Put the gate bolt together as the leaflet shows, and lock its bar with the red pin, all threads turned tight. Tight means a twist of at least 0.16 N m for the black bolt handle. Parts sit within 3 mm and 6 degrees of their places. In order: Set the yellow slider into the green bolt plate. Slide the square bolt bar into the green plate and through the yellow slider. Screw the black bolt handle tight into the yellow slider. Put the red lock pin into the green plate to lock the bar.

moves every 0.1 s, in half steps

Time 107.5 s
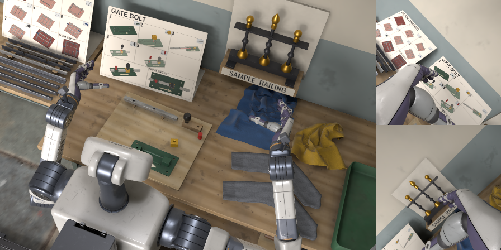C555 R581804476447513584585499553096t515488623i521606624m504606625r487607622l472604602e594858365 L439828531585511552552504415096t515512623i521394624m504394625r487393622l472396602e392895445

hold
R500496500 L500496500
R500484500e500484500 L500484500e500484500
R500468500e500468500 L500468500e499468498
R500452500e500452500 L500452500e500452500
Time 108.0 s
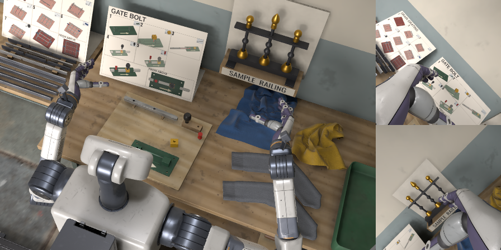C555 R581802476447513584585499553096t515488623i521606624m504606625r487607622l472604602e594855366 L439826531585511552552504415096t515512623i521394624m504394625r487393622l472396602e392893445

R499442498e503444501 L499442498e501448508
R500442500e505444502 L500442500e500448511
R500448500e503448501 L500448500e500450506
R501454502e500454500 L500454500e500454500
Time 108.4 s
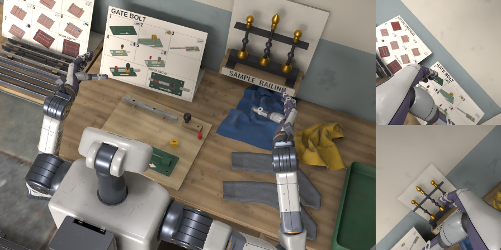C555 R581790476447513584585499553096t515488623i521606624m504606625r487607622l472604602e595845366 L439815531585511552552504415096t515512623i521394624m504394625r487393622l472396602e392883447

R500452500e500452500 L500452500e500452500
R500452500e500452500 L500450500e500452500
R500452500e500452500 L500452500e500452500
R500456500e499454498 L500456500e501454497
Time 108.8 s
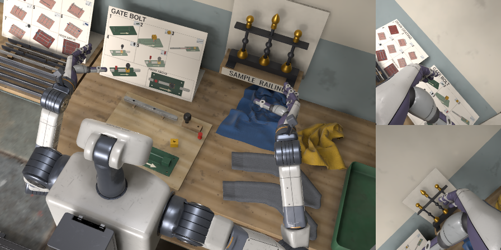C555 R581781476447513584585499553096t515488623i521606624m504606625r487607622l472604602e595836366 L439806531585511552552504415096t515512623i521394624m504394625r487393622l472396602e392874447

R500456500e497456499 L500458500e500456496
R500462500e495462498 L500462500e500456489
R500476500e493476498 L500476500e499468485
hold
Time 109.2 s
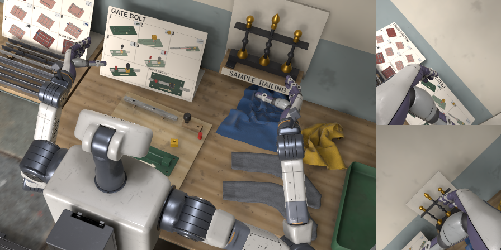C555 R581774476447513584585499553096t515488623i521606624m504606625r487607622l472604602e594829366 L439799531585511552552504415096t515512623i521394624m504394625r487393622l472396602e392866445

hold
hold
hold
hold
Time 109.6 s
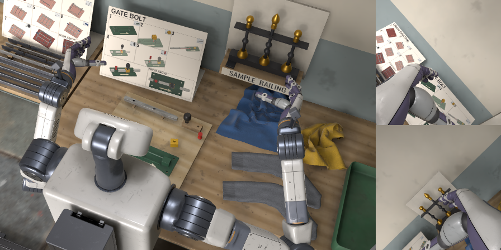C555 R581774476447513584585499553096t515488623i521606624m504606625r487607622l472604602e594829366 L439799531585511552552504415096t515512623i521394624m504394625r487393622l472396602e392866445

B500501500
B500510497
B500525492
B500541487
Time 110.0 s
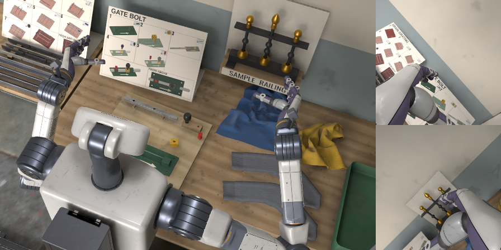C555 R578775476448513585585500552096t515488623i521606624m504606625r487607622l472604602e590829366 L437798533585511551551505414096t515512623i521394624m504394625r487393622l472396602e389866447

B500551484
B499551484
B498542487
B499525492
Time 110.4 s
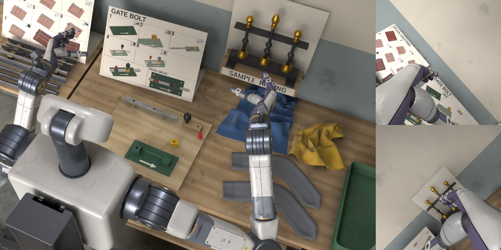C555 R561774479452514587587499549096t515488623i521606624m504606625r487607622l472604602e571829367 L422799542587510548547504412096t515512623i521394624m504394625r487393622l472396602e373866457

hold
hold
hold
hold
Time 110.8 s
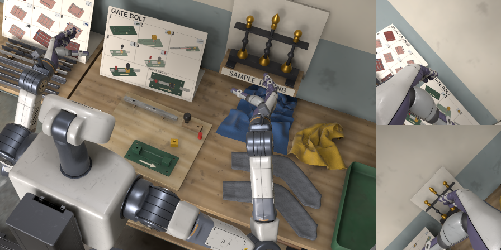C555 R563774478452513587587500548096t515488623i521606624m504606625r487607622l472604602e569829368 L424798541587511547547504412096t515512623i521394624m504394625r487393622l472396602e371866458

hold
hold
hold
hold
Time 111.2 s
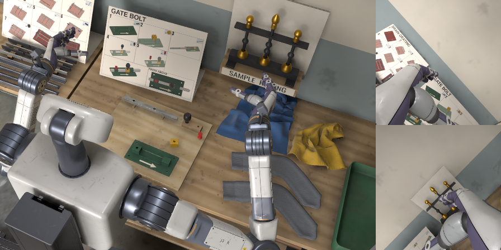C555 R562774479452513587587499548096t515488623i521606624m504606625r487607622l472604602e569829368 L423799542587511547547504412096t515512623i521394624m504394625r487393622l472396602e371866458

hold
hold
hold
hold
